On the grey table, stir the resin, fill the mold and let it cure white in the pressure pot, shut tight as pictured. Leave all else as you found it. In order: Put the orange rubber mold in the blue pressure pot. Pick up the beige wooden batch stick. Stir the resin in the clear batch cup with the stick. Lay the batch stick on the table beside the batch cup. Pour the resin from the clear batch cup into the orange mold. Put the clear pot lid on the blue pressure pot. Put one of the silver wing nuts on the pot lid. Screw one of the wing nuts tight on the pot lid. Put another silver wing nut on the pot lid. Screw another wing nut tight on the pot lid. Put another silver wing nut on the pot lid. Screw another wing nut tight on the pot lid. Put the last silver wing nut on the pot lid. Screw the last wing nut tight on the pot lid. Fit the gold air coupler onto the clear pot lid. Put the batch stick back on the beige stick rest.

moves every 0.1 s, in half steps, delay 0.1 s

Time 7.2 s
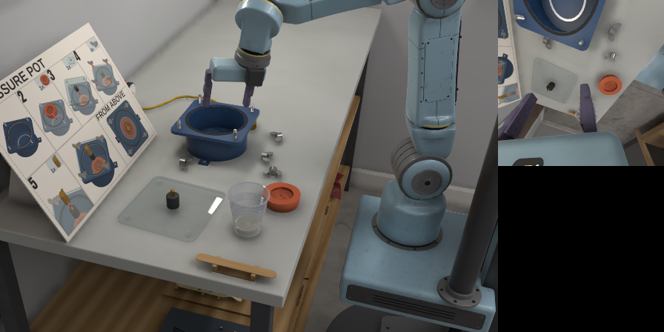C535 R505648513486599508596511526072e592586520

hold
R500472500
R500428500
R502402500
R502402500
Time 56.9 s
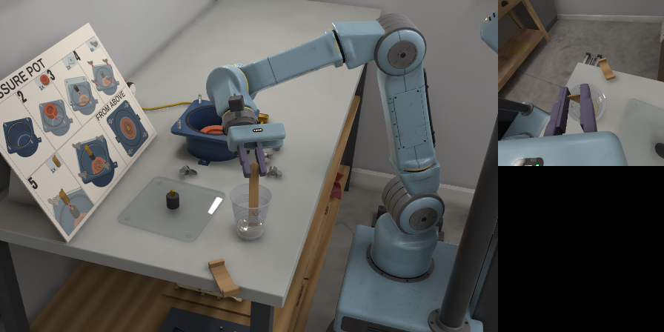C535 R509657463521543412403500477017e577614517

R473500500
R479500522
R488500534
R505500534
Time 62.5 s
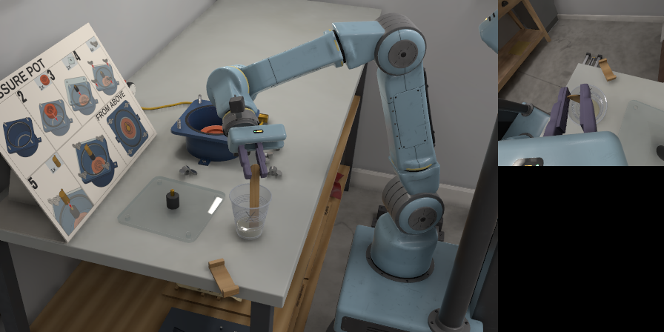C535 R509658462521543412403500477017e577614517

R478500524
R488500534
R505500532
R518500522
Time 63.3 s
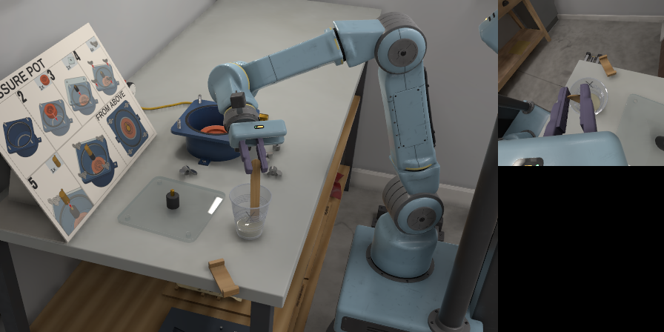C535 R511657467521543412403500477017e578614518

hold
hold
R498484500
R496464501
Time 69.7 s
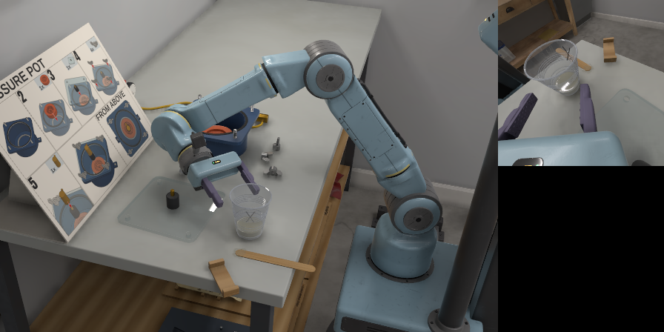C535 R497678469551534421416500445072e545629520

R533524454
R527516469
R517508487
hold
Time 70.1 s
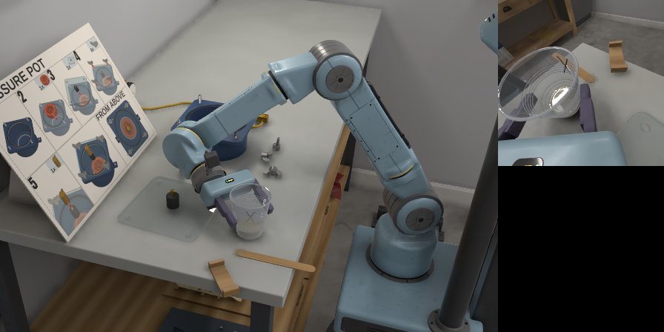C535 R504682460551534421416500445072e548627515

hold
hold
R500500500500500500487
hold
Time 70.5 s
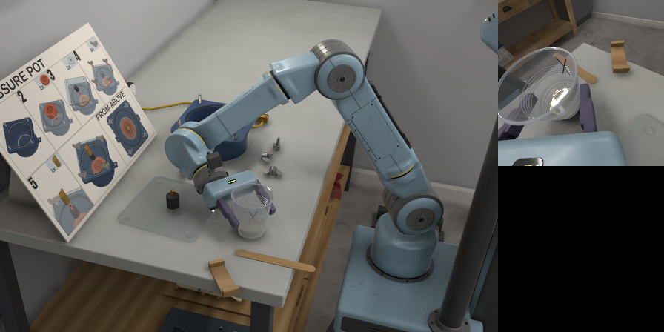C535 R505683460551534421416500445072e549627515

hold
hold
hold
R500500500500500500495
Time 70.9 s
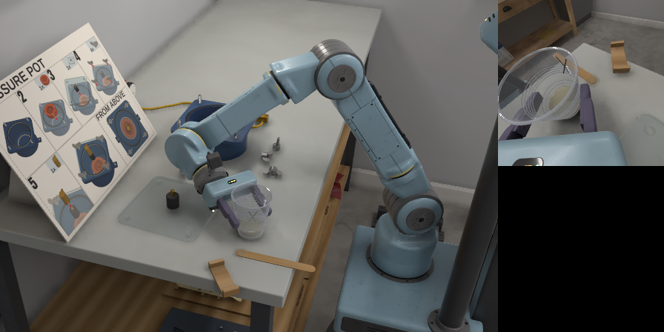C535 R505683460551534421416500445062e549627515

hold
hold
hold
hold
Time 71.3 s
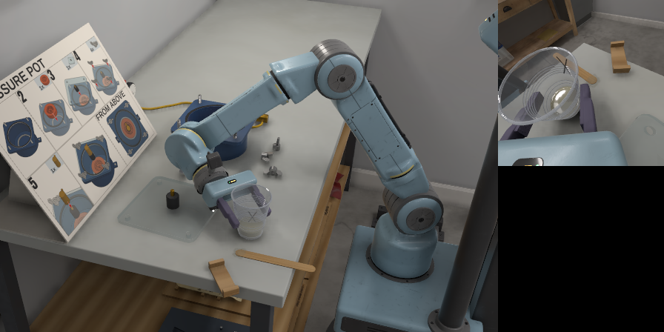C535 R505682460552534421416500445060e549627515

R500482502
R498460508502502500500
R495440530509510504500
R490428553515516507500
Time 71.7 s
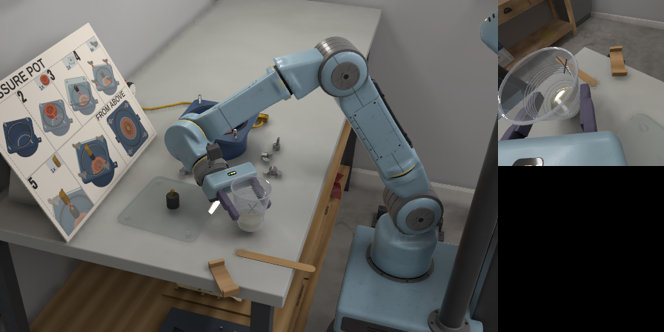C535 R505677461550536421416501446060e551626516

R487418569518520510500
R483424574521522509500
R484428580523524509500
R483440584521524509500
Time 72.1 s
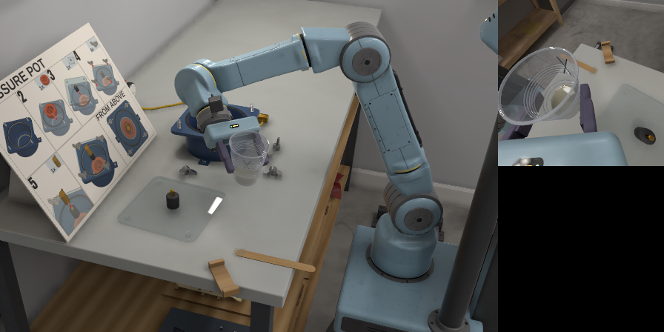C535 R501660476535550421408501460060e562620520

R481454594523524509500
R479474602525526508500
R480490608525526506500
R479500614526526504500
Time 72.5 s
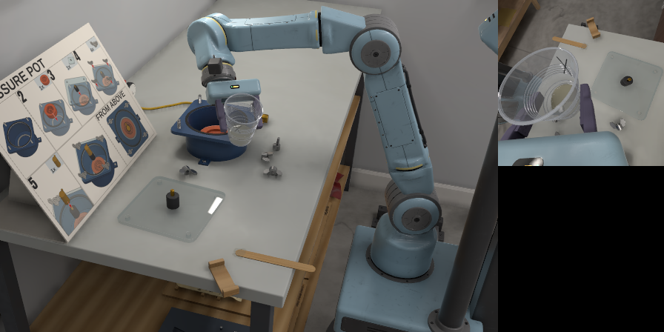C535 R497652497517566426402501479060e569617524

R478504616524526503500
R481506615524524501500
R481508613527524500500
R480512610527526500500
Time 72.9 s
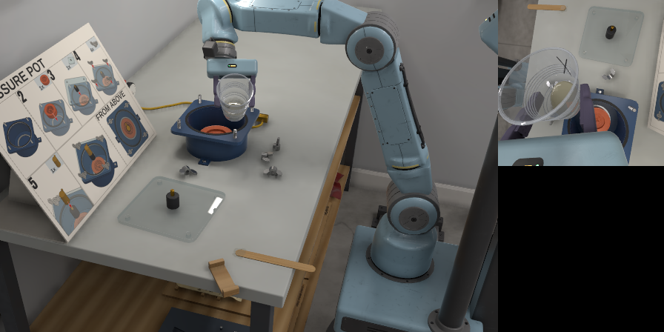C535 R493652519504577436400501495060e569617529

R482518607525526499500
R482528600525524497500
R483536597523522497500
R486538591521522497500
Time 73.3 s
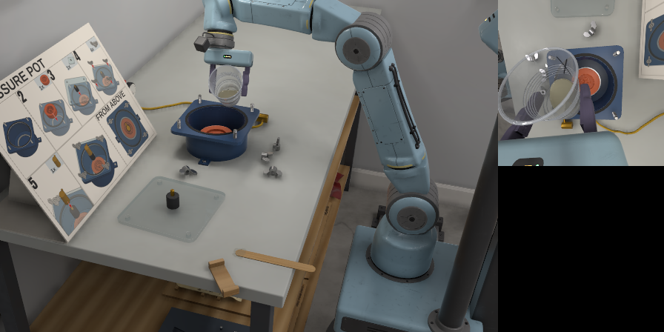C535 R488657545493589454401501516060e566619533

R489534575519518496500
R490524555515514497500
R493514531509508498500
hold
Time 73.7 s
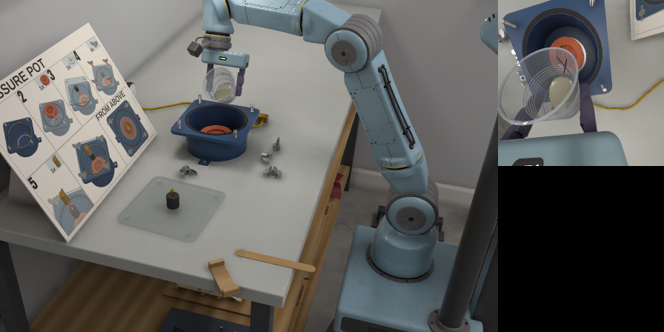C535 R486664560491594466404501528060e561621536

hold
hold
hold
R500500500
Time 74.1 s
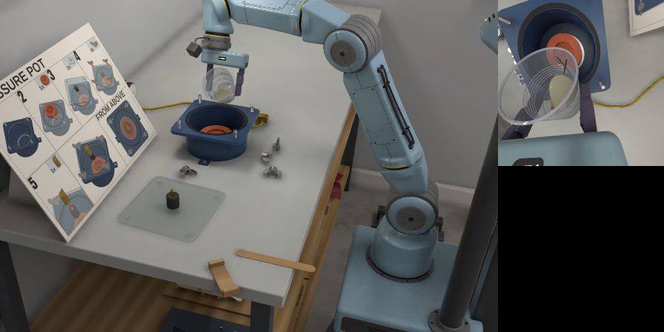C535 R486664561491594467404501529060e561622536

hold
hold
hold
hold
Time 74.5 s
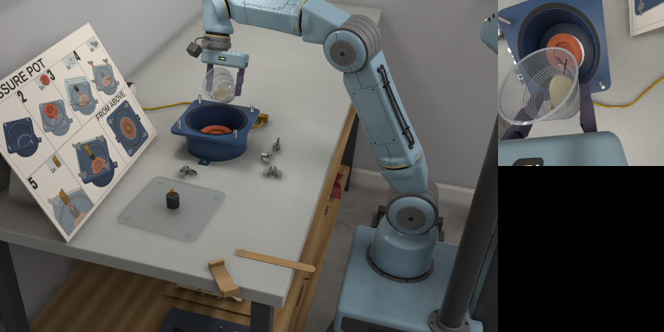C535 R486664561491594467404500529060e561622536

hold
hold
R502502500504500499500
R504502499511500496500
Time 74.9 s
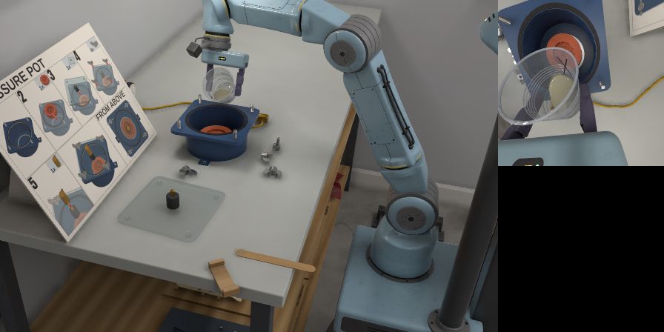C535 R486664561491594468404500529060e561622536

R507504497520502494500
R508506500526502492500
R506506499526500492500
R502506498526500492500e498496473
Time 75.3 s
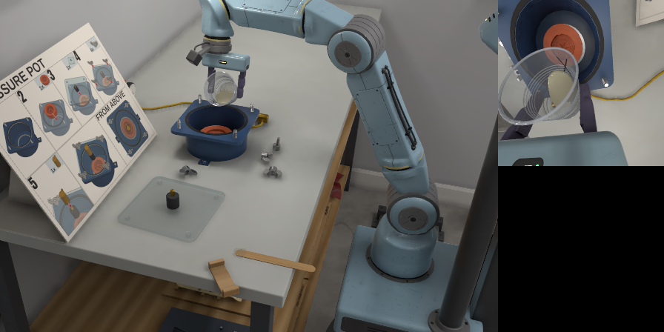C535 R487665561495598483404501529060e562620533

R500504498522500495500
R498502498515500495500
R500502502511500496500
R500502500509500498500
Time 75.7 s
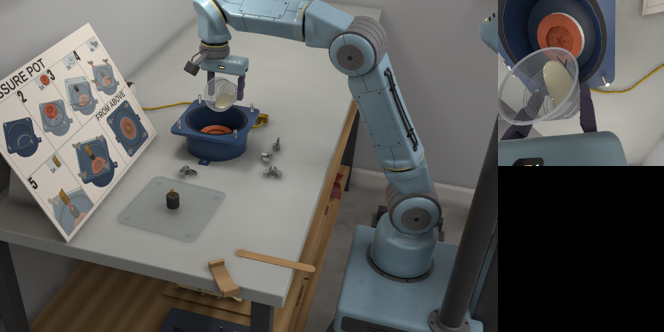C535 R487666560499600497404500529060e562620528

R502502500507500497500
hold
R500502500502502498500
R500500500502502498500
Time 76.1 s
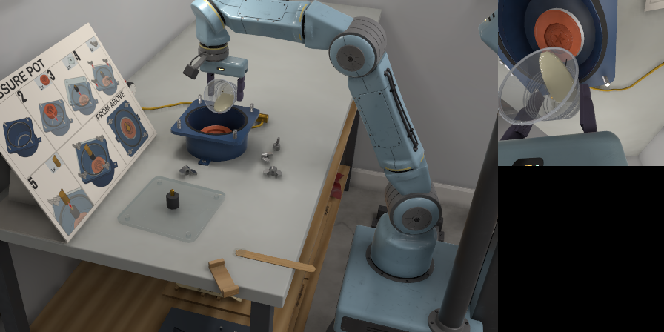C535 R487666560501600501404500529060e562620527

R498500498502500498500
R498500500502500498500
R500502500504500499500
R500502500
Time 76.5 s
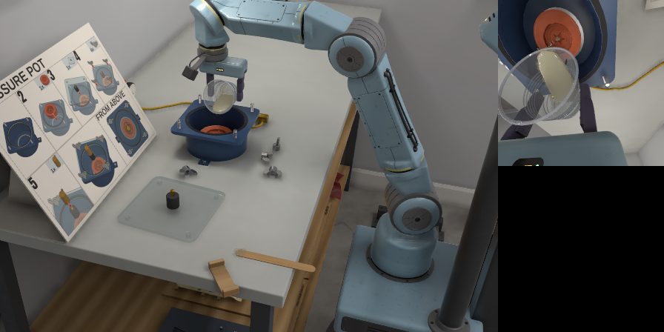C535 R487667560502600503405501530060e561620527

hold
R500500500502500500500
R500500498502500498500
R500500498502500498500
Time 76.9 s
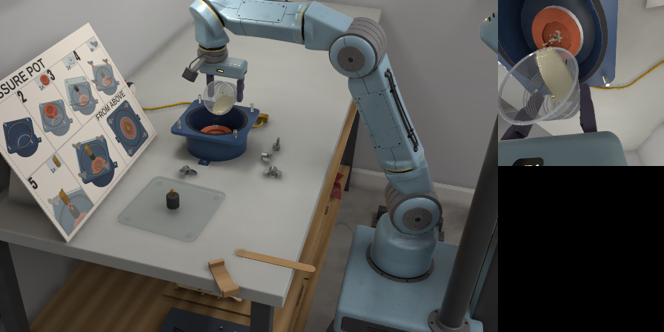C535 R487667560502600505405500530060e562620526

hold
R500500500502500500500
hold
hold
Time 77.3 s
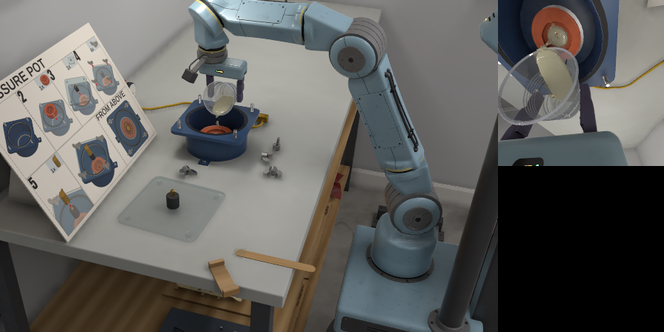C535 R487667560502600506404500530060e562620526

hold
hold
hold
hold
